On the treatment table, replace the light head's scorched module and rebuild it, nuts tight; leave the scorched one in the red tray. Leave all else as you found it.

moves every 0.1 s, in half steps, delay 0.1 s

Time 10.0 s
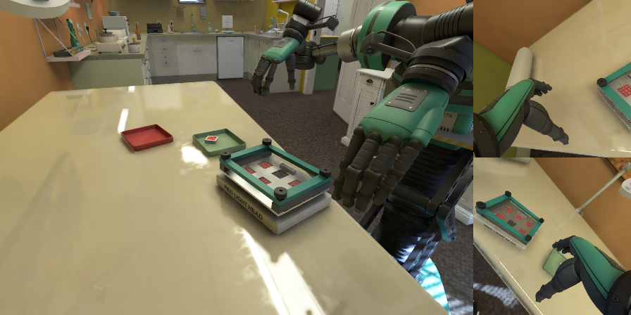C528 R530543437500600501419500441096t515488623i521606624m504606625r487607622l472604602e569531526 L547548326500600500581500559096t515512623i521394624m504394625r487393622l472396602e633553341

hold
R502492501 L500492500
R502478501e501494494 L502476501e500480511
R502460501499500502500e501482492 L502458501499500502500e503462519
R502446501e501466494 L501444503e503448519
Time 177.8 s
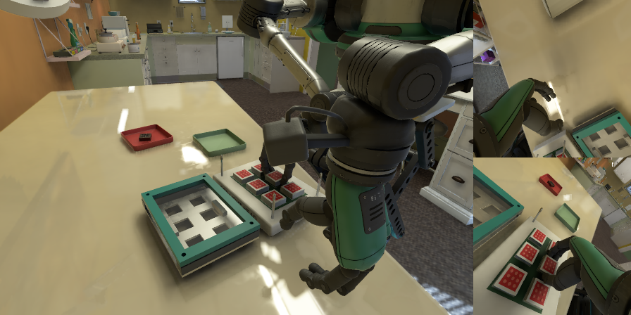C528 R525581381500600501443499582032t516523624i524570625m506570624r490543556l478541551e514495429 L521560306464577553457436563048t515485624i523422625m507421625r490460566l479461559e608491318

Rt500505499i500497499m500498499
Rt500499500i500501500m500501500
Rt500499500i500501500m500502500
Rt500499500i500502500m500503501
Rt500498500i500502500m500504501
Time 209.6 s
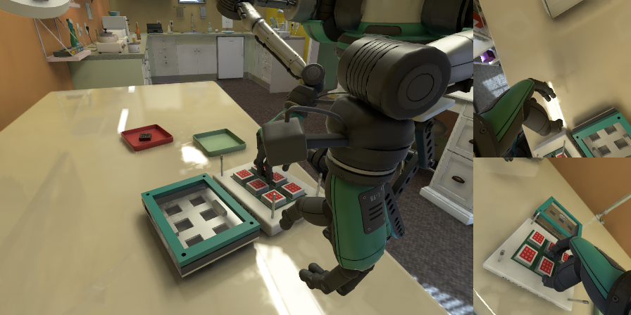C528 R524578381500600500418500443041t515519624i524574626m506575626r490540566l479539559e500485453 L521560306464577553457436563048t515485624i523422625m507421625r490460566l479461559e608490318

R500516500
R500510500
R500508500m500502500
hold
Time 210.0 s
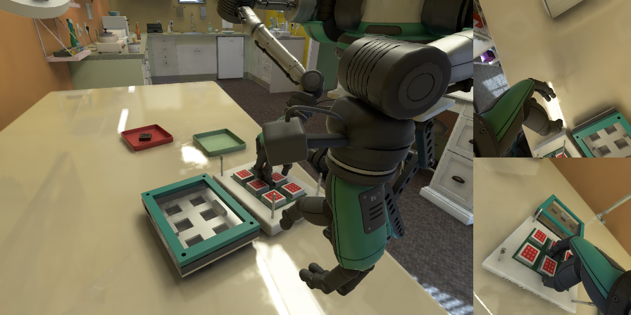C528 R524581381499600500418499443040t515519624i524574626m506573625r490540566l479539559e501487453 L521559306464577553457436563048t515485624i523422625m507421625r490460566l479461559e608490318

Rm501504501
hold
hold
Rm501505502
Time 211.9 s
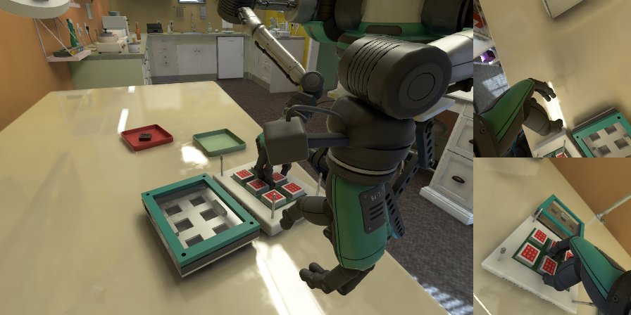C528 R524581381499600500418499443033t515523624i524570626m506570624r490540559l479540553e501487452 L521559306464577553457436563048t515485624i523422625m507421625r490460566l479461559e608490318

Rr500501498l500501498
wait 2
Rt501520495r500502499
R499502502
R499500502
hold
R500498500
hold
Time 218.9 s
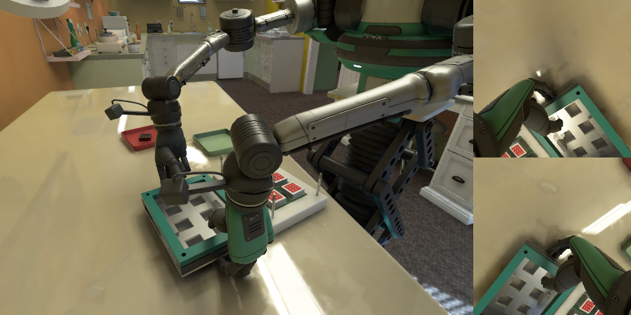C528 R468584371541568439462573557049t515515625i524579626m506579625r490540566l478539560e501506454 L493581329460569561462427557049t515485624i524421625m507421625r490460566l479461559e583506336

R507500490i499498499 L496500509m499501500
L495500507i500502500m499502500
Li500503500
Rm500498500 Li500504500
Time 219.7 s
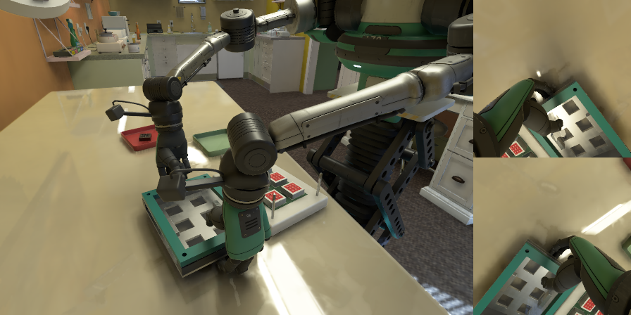C528 R468584370540569440462572557050t515515624i524579625m506579625r490540566l478539560e502506453 L493582330460569560462428557049t515485624i524420625m506421625r490460566l479461559e582506337

hold
R502496497
Rm500498500
Ri500497500 Li499504500
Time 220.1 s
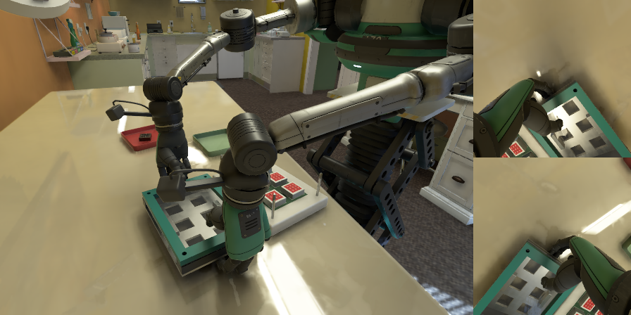C528 R468584370541569440462573557050t515515624i524579625m506579625r490540566l478539560e502506453 L493582330460569560462427557048t515485624i524421626m506422625r490460566l479461559e582506337

hold
hold
Rm500497500 Lm501500499
Rt500501500m500498500
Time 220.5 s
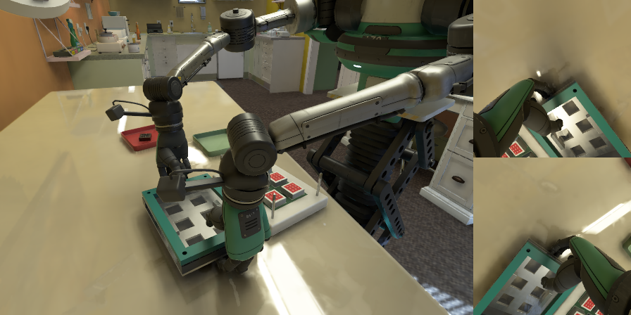C528 R469584369541568439462573557049t515515624i524579625m506579626r490540566l478539560e502506453 L493582330460569560462427557048t515485624i523422626m506422625r490460566l479461559e582506337

R502500501t500505500i500499500m500499500 L500498500t500495500i500501500m501500500
R500500503i499500500 L501500498m500499501
Rt500505500i499500500
R498496503t500505500i500499500m500500499 L501496498t500496500m500499500
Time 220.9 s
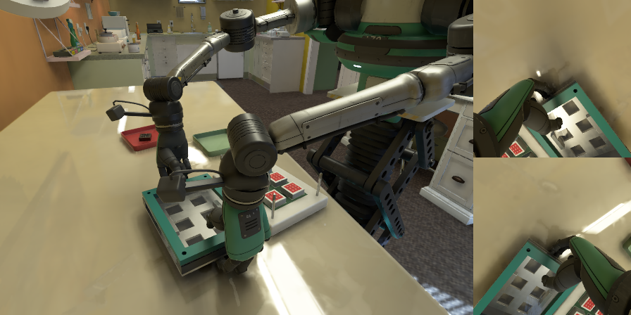C528 R469584370541568439462573557046t515519625i523579625m506579626r490540566l478539560e502506454 L493582330460569561462427557044t515481624i524421626m507422625r490460566l479461559e582506337

R498490503i501500500 L501490498
R499480502t501516497i500491499m500490498r500500499l501500499 L501480498t500497501
R502468501t504536486i498479496m499479494r500500497l501500497 L503466500t500494499i500505499m500506499r500500499
R503458502t507551470i497469491m499469487 L504456501t502474492i499516497m499516496r500500497l500500498
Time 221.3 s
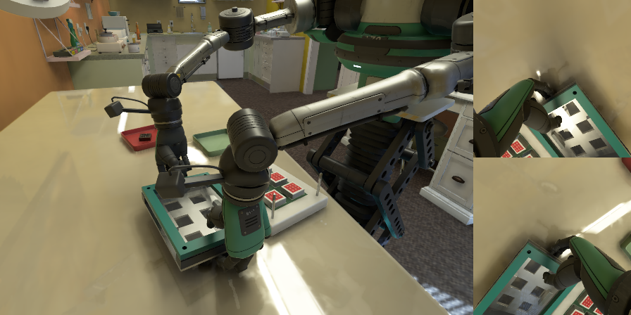C528 R468582370541568439462573557034t515528624i524576625m507577625r490540565l479539559e501505454 L493579330460568561462427557042t515478625i524421626m507420625r490460566l479461559e582505336

R508446506i497472491m499471487r500500497l501500497 L507444505t505455477i498528492m499527490
R512440511t507542476i497471491m498470488r500500497l501500497 L510434507t508450468i497534489m499532486r500500497l500500497
R520440517t506536482i498475493m497474490r500500497 L522434513t508454473i497531490m499530487r500500497
R533444523t501489503i501494501m499494500r500500502l499500503e487460540 L536444522t507458476i496531490m497531487r500500497l501499498
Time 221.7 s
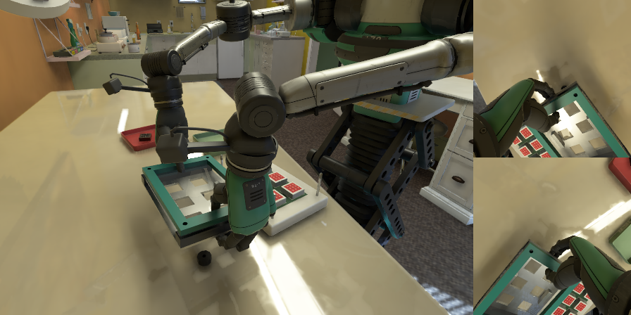C528 R470570371541567438463575555027t514533622i522575625m505576626r490540561l480539555e499500460 L494567331459567562463426556029t515468622i526425625m509424625r490460563l479461557e586500331

R548454533t502487503i501493500m501493499l499501504e487462550 L550456533t505464481i495526492m496525490r500500497l501499498e547460464
R561466542t502486503i501492500m501492499e490470556 L562468544t500510502i498505500m498506500r500500502l500501503
R572474548t501490502i500491499m501491498r500500502l500500502e494476564 L575482553496500495500t502512503i498505500m500506500l500502503
R580484556503498500500t500498500i500491498m500491497r500500502e498482569 L582492560496498495500t503513503i499506500m499507499r500500503
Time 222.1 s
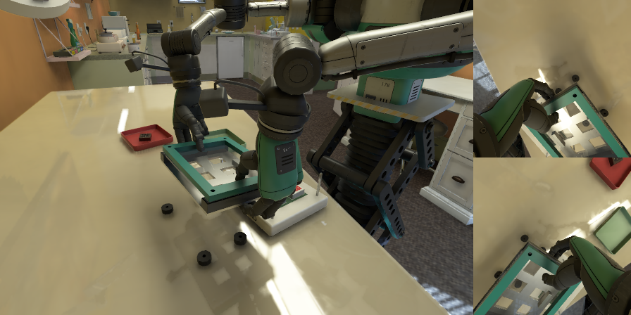C528 R480562379540568439462574556038t516521625i524573626m506574627r490540564l478540559e496493471 L505559338458567562463425555030t513471622i524427625m507426626r491460562l479461557e598492323

R584494558t500503499 L582496560t503508502r500500502l500500502
R580502553501496498500t500505499i499495499m500494498 L579502558498500499500i500505500m500506499
R570506547t500506499 L568506550t501501501m500505499r499500502
R557508537t500507499 L555508541t501498500
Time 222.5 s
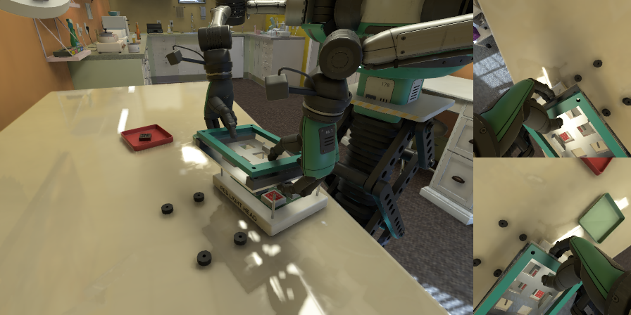C528 R497561390541568439461573556036t515518625i524569625m507570625r490540565l478539560e496491486 L522559351458568560461427556038t516483625i523430626m506430626r491460565l479461559e611489317

R542510527t500508499m499495498 L540508530501500498500t500497500r500499501
R529510518t500508499i499497499 L528508522t500495499
R516508511t500509499m499495498 L517508514t500495499m500504498
R510506507 L507506507t500494499i500502499
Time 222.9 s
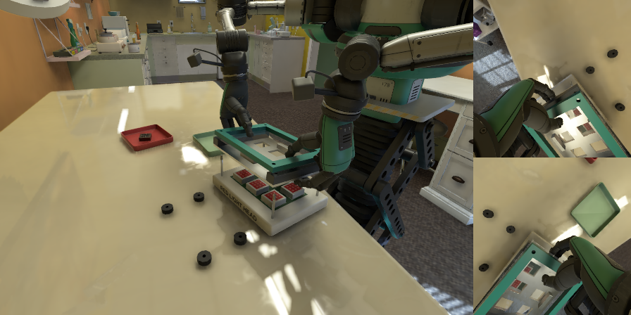C528 R505563396542568439461574556035t515520625i524570625m506570625r490540565l478539560e497491492 L530561356458568560461427556036t516482625i524430626m506430626r490460566l479461560e618490316

R505504503t500510498 L503502502t500494499
L502500501t500493499m500504498
Rt501511498 Lt500493499
Lt500493499
Rt501511498 Lt500492499
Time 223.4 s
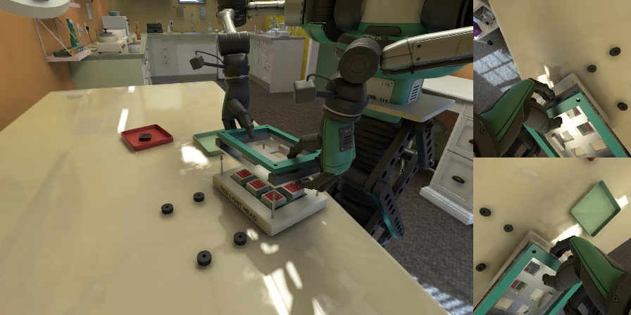C528 R506564396542568440461574556035t515521624i524570625m506571625r490540565l478539560e497492493 L531562357459568560461427556035t515480625i524430625m506429625r490460566l479461560e618490316

Lt500492499
Rt501512498 Lt500491499i499503499
hold
Rt501513498 Lt500491499
R500498500
R500498500503500500500m500493498 L501500498m499506498
R498500499504498498500 L501502498501498496500t500491498
R497502498505498496500t501513498i499494500 L501504498502498494500m500507498
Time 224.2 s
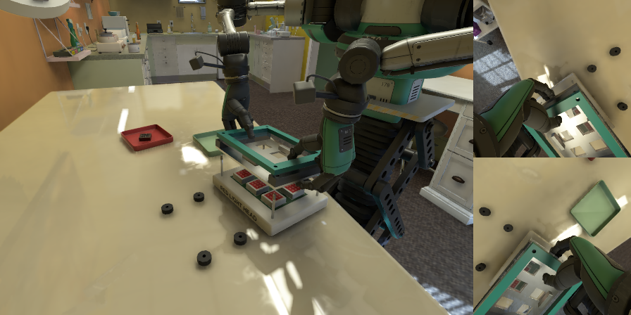C528 R506564396543568440462574556034t515522624i524571625m506572626r490540565l478539560e497492493 L531562357459568561461427555034t515478625i523429625m506428625r490460566l479461560e618490316

R494504498505498493500 L500506497503498492500t500490498i500505499m500507498
R494506498505498493500m500492497 L500510497503498492500
R497506498 L501510498502498494500m500508498
R498506499503500500500t502512498i500493498m500491497 L501508498
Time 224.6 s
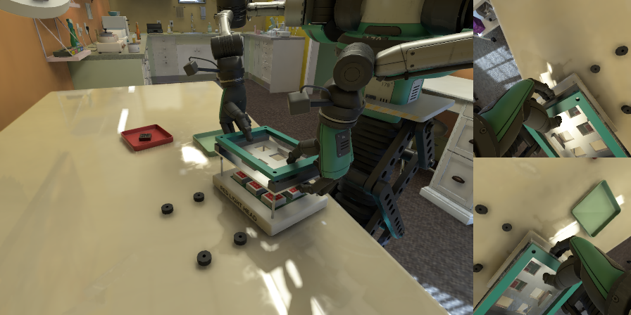C528 R505566395547567443464574557033t515523625i523571626m507572626r490540565l478539560e497493490 L530564356461568562456427552034t515478625i524429625m506428626r490460566l479461560e616491316

R500506500 L501508498501500498500
R499508502i500493498 L502508501t500489498i500506500
R499508502i499493498m499491497 L502506501498500499500m500508497
R500508500 L502506501
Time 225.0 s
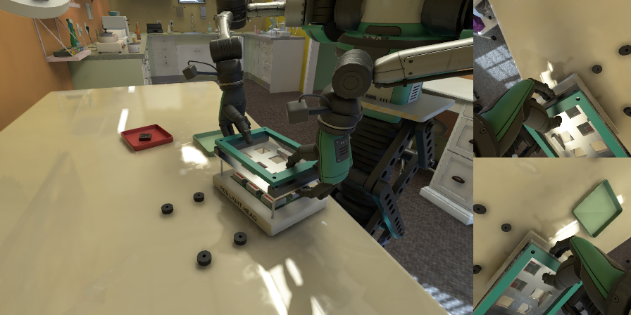C528 R505567395547567443465574557033t515522625i524570625m507570625r490540565l478539560e497493490 L530566356461567563456426551034t515478625i524428626m507429626r490460566l479461560e616492316

R500508500 L500506500i499507499m499509497
R502508501t502514497 L500506500t500488497i499507498
Rt502515497
Ri500496500m500494498 Lt500486497m500508497
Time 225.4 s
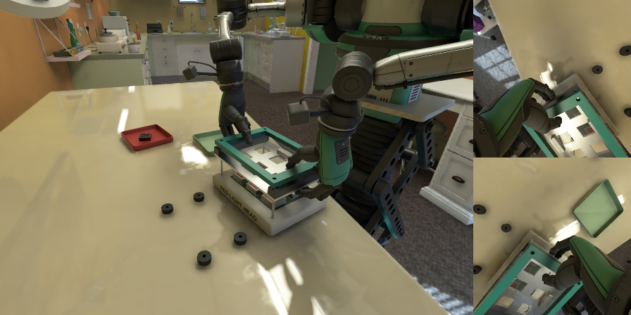C528 R504567395547567442465574557032t515521625i524568625m506569625r490540565l478539560e497494490 L531566356461567563456426551034t515479624i524430626m506430626r490460566l479461560e616493316

Rt502516497i500497500
Rt502517496m500495498 Lt500485498
R501508498i499498499 Lt500484498m500507497
Rm500496498
Rt502518496 Lt500483497i499505499
R502506501i500499500m500496499 Lt500483497i499505499
R500504503m500496499 L499502502t500482497
R500502503t503518496 L499498502
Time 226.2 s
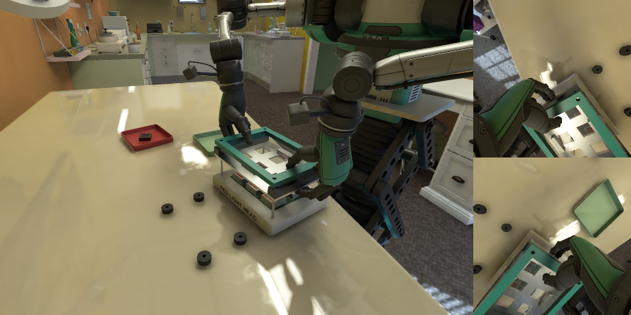C528 R505567395547567442465574557032t515522624i523569625m506569625r490540565l478539560e497494490 L531566356460567563456426551034t515479625i524430625m506430625r490460566l479461560e616493316

R500498503m500496499 L500494503
R500496503i500498500 L500492503497502498500t501482496
R499496504 L499492502
R501498506 L500496500i499507498m499509496
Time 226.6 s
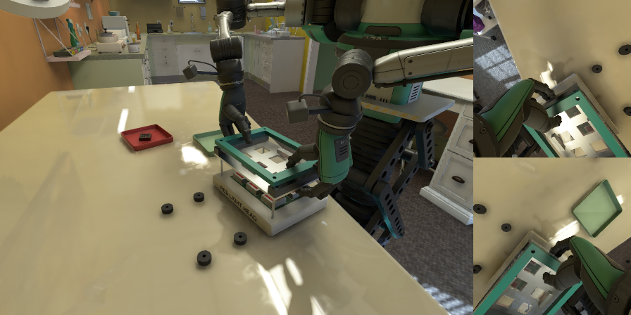C528 R505567395547567443465574558032t515524624i524572626m507571626r490540565l478539560e497494490 L530565357461567563456426551033t515477625i524428626m507428626r490460566l479461560e616493316

R500500503502502501500e500492497 L500502500498502499500
R499504502t502515497i500494499 L500504500t501483496
R499504502t502514497m499492497 L501506498
R499506502i499492499 L503506500i500508499m500510497
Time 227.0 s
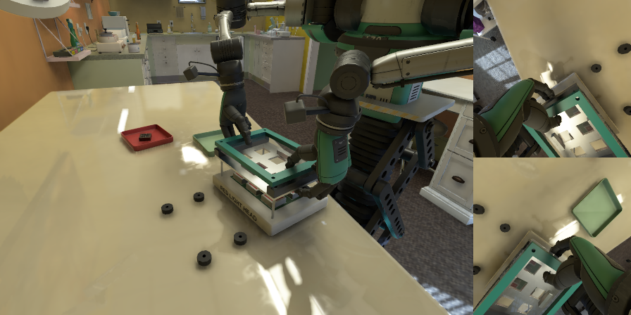C528 R505567395547567443465574558032t515526624i524573626m507573626r490540566l478539560e497493490 L530566357462567563456426552033t515477625i523429625m506428625r490460566l479461560e615493316

Rt502513497i499492498m499491496 L503504500
R500504503m499491497 Lm500511496
R500504503t502513497i499493498 L500500500i499509498
hold
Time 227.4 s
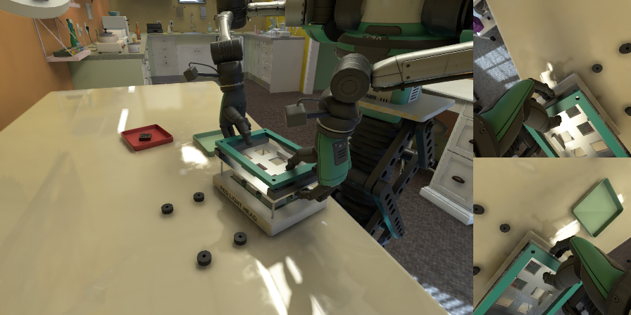C528 R505568396546567442465574558032t515524624i524570625m506571625r490540566l478539560e497493490 L530567357462567563456426552033t515477625i524428626m506428626r490460566l479461560e615493316

Rt502514498 Li499510498m499512496
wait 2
Rt502514497m500493497 Lt500484496i499509498m500511496
Rt502512497i499497499m500495497 Lt500489498i499506499m500506498
R502504501504500501500 L501500498498500499500t501485497i499508499m500507498r500500497l500499498
R500504500506502502500t502511498m500495498 L501500498502498501500t502479495i499511498m500510497l501500497
R501506498508504503500t502511498i500498500m501496498 L502502497503498502500t502478494i499512497m500512496l501500497
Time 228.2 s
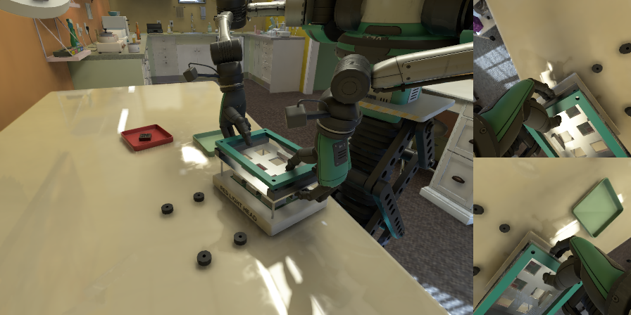C528 R505568396547567443465574558032t515523624i523570625m506570625r490540566l478539560e497493490 L530567357461567564456426551034t515477625i524428626m506428626r490460565l479461559e615493316

R503506500508504506500t503511498 L504502498505498503500r500500497l501499497
R503508500510506507500t503511498i500499500 L505502496507496505500i498512497m499512496l501500497
R502510497511506505500m500497499 L503502495507496505500r500500497l500500498
R502510497509504504500i500499500 L502504497505496503500r499500497l500500498
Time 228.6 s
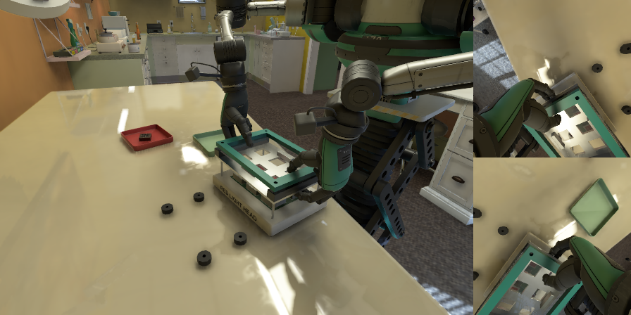C528 R505568395542571444465570563035t514520624i523570625m507570624r490540566l478539560e496493487 L531568356457561566459421546030t515474624i524429625m507429626r491460561l479460555e619495316

R501512498509504504500i500500499 L502504497505498503500l500500498
R504512498509504504500t504514498i500501500m499498500 L502502497505498503500t503481495r500499497l500499498
R504514498508504503500t505515498 L502502497i499510498r500499498l500499498
Rt505516497m499499500 L502500497503498500500
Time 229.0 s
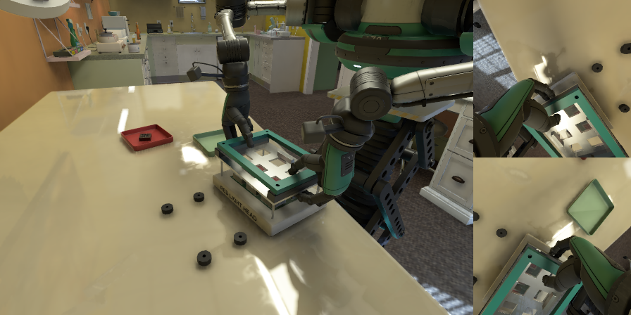C528 R505569395539574446466567566037t513519624i523571625m506570625r490540566l478539560e496492485 L531569356453557568461418541028t514473624i524430625m506429626r490459558l479460552e621496315

Rt506516497 Lr500499499l500499499
Rt506517497i500501500 L500498497498500499500t503483495l500499499
Rm500499500 Lr500499499
Rt506518497m501500500 Lr499499499
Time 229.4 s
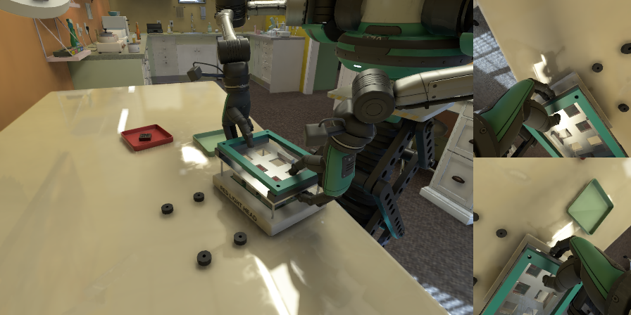C528 R505569395539574446466566567038t513519624i523572625m506570625r490540566l478539560e496492484 L531569356453556569461417541028t515473624i524430625m506429626r490458557l478459551e622497315

Rt507518497m500501500 Lr499499499
Rt507519497
R500512500 Lr500499500
R500510500t507520497
R500508500 L501496496
R500504500t507520497i500499500 L501494496e498488499
R500502500 L501494496m499511495
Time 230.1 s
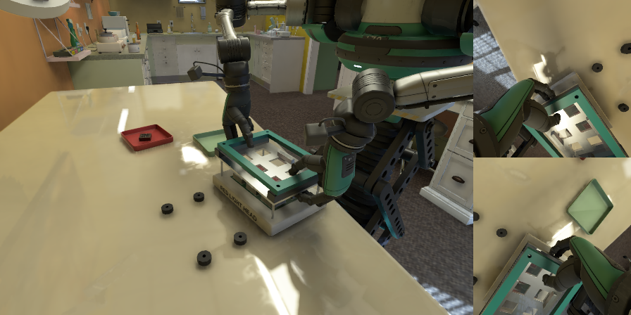C528 R505568394539575446466566567037t514521624i524573625m506572625r490540566l478539560e496492484 L531568356453556569461417541028t515473624i524430626m506429626r490457556l478458551e622496315

R502502501t507518496 L502494494
Ri500497500 Lm499511496
R502506501t507517496m500497499
R502510501i500495499m500496499 Lm500511496
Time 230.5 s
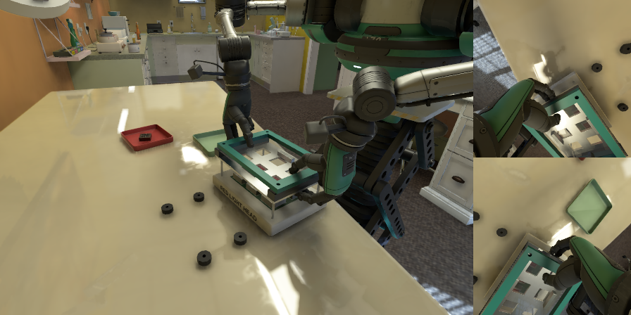C528 R506568394539575446466566567037t515523624i524575626m506574626r490540566l478539560e496492484 L531568356453556569461417541028t515473624i524431625m506429625r490457556l478458551e622495315

R502514501
R502516501t507516497i499494499m500495499 L502500494
R502518501
Ri499495500
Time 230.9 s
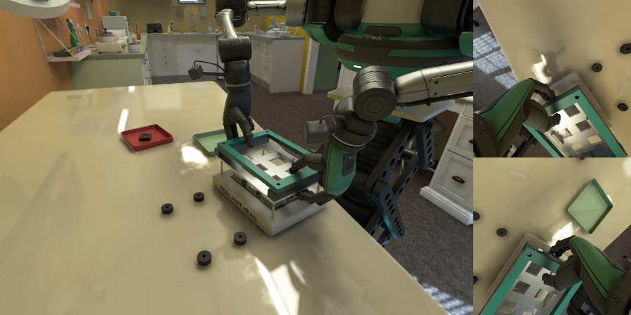C528 R506568394539575446466566566037t515522624i524574625m506573626r490540566l478539560e496492484 L531568356453556569461417541028t515473624i524431625m506429625r490457556l478458551e622495315

Ri499495500
hold
Rt506518496
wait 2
Ri499496499 Lt503483496
R503510500m500498499
R503504500t506519497
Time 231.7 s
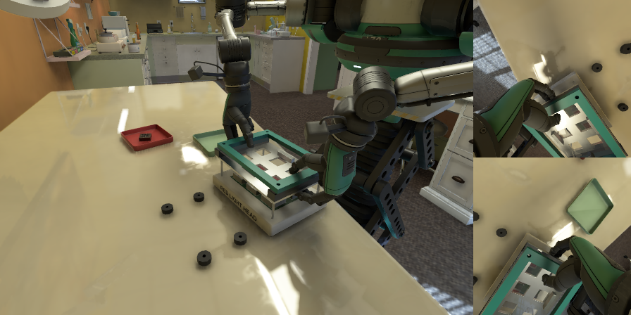C528 R505568395539574445466567566037t515520624i523572626m506572625r490540566l478539560e496492484 L531568356453556569461417541028t515473624i524431625m506430625r490457556l478458551e622495315

R501500498 Lt504483495
R501498498t506519497i500496499 Lt504482495
R501498498
R502498501t506517496
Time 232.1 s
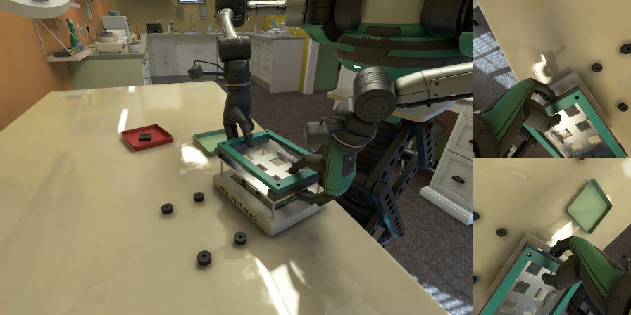C528 R506568394539575446466566567037t516523625i524574626m507574626r490540566l478539560e496492484 L531568356453555569461417540028t515473624i524431625m506430625r490457556l478458551e622495315

Ri499493498
R500500500t505515496i499492498m499494498
Ri499491498
Rt504514497
Ri499490499m499493498
Rt504514497
R500498500i498490498 L503498495
R500496500t504513497i498489498m499493498
R501494498m499492498 L503496492
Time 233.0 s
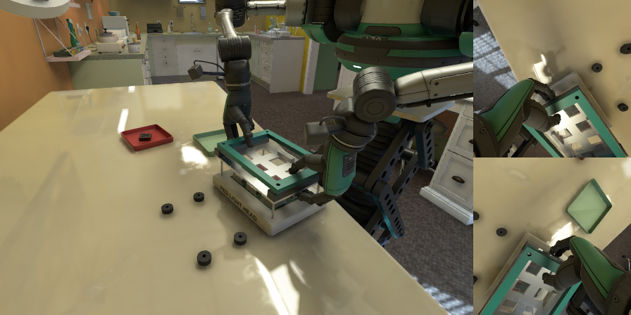C528 R506568394539575446466566567036t516523624i524574626m506574626r490540566l478539560e496492484 L531568356453555569461417540028t515473624i524431625m506430625r490457556l478458551e622495315

L504496491
R504496498t503513498i499489498
R504498498 L506498492
R504502498i499489498m500493497
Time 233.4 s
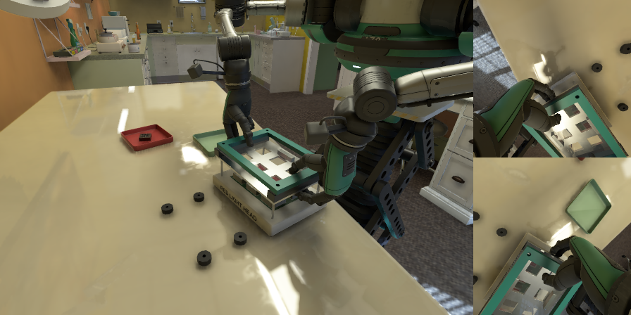C528 R506567394539575446466566567036t516522624i524573625m506573626r490540566l478539560e496492484 L531568356453555569461417540028t515473624i524431626m506430625r490457556l478458551e623495315

R504504498t503513498
R503504500t503513498i499488498
R503506500m501493498
Rt502513498
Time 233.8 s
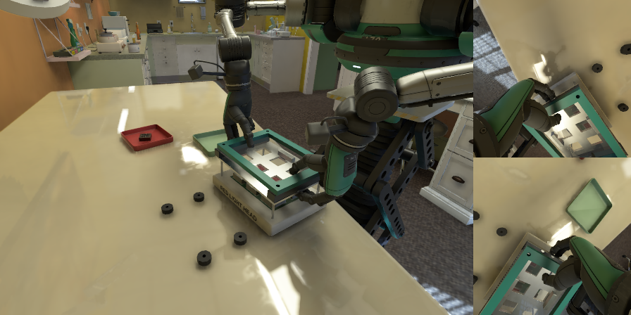C528 R506568394539575446466566567036t516522625i524573625m506572625r490540566l478539560e496492484 L531568355453555569461417540028t516473624i524431626m506430625r490457556l478458551e623495315

L503500492m499510496
Rt502513497i498488497
Rm499493497
Rt501513497 Lt503482495
hold
